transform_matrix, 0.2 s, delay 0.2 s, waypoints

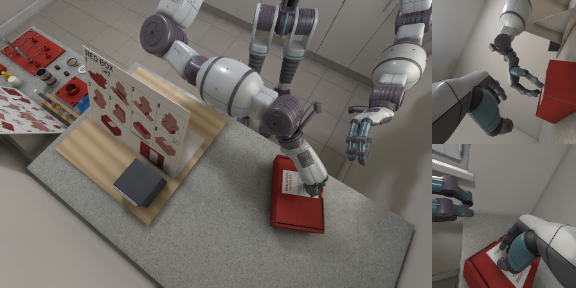R 676 97 950, 4 29 -96, 87 46 18, 19, tips 19 35 155, 30 74 155, 6 74 155. L 604 220 1011, 96 -6 -28, -17 69 -70, 50, tips 21 -23 153, 30 -93 154, 6 -93 154. Base. Camera 870 -153 1620, -37 -8 -93, -16 99 -2
right matrix: -0.488 0.872 0.043 0.676 0.842 0.457 0.288 0.097 0.232 0.176 -0.957 0.950; gripper: 0.019; thumb: 0.019 0.035 0.155; index: 0.030 0.074 0.155; middle: 0.006 0.074 0.155
left matrix: -0.235 -0.169 0.957 0.604 -0.722 0.689 -0.056 0.220 -0.650 -0.705 -0.284 1.011; gripper: 0.050; thumb: 0.021 -0.023 0.153; index: 0.030 -0.093 0.154; middle: 0.006 -0.093 0.154
base: 0.000 0.000 0.000

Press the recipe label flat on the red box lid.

right matrix: -0.487 0.872 0.046 0.680 0.841 0.454 0.293 0.132 0.235 0.182 -0.955 0.946; gripper: 0.014; thumb: 0.024 0.040 0.154
left matrix: -0.236 -0.169 0.957 0.605 -0.723 0.689 -0.056 0.220 -0.650 -0.705 -0.285 1.010; gripper: 0.051; thumb: 0.021 -0.022 0.153; middle: 0.006 -0.094 0.154
